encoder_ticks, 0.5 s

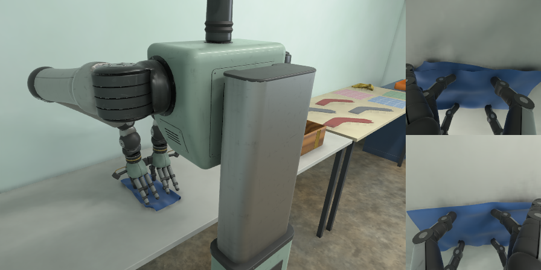R joints 87 12 -126 97 -48 -6 -9, 439 -33 18, -1 9 -100, -100 -3 1, 65, tips 0 -42 145, 23 103 129, 0 41 147, -23 103 129. L joints 86 17 -126 101 -49 -9 -8, 432 61 20, -1 -8 -100, 100 3 -1, 65, tips 0 42 145, 23 -103 129, 0 -41 147, -23 -100 131. Torso joints 802. Base. Camera -447 450 684, 71 -58 -41, -63 -78 2
3034,2187,611,3152,1497,1978,1945,65,0,-42,145,23,103,129,0,41,147,-23,103,129,3032,2242,614,3194,1489,1950,1961,65,0,42,145,23,-103,129,0,-41,147,-23,-100,131,802,0,0,2048

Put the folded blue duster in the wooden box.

3030,2185,609,3138,1499,1986,1937,55,0,-37,144,23,103,129,0,36,147,-23,102,129,3027,2243,614,3184,1495,1956,1952,56,0,37,145,23,-103,129,0,-36,147,-23,-103,129,801,0,0,2048
